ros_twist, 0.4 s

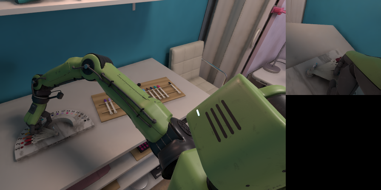R 511 -519 38, -6 -7 -100, 72 69 -9, 6, tips 18 32 106, 18 62 108, 7 43 74, -10 40 66. Base. Camera 250 70 659, -26 -73 -64, -95 30 4

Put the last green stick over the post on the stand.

twist: {linear: {x: 0.001, y: -0.002, z: 0.059}, angular: {x: 0.07, y: 0.00, z: 0.06}}
gripper: {position: 0.006}
thumb: {thumb_x: 0.000, thumb_y: 0.000, thumb_z: 0.000}
index: {index_x: 0.000, index_y: 0.000, index_z: 0.000}
middle: {middle_x: 0.000, middle_y: 0.000, middle_z: 0.000}
ring: {ring_x: 0.000, ring_y: 0.000, ring_z: 0.000}
cmd_vel: {linear: {x: 0.000, y: 0.000}, angular: {z: 0.000}}
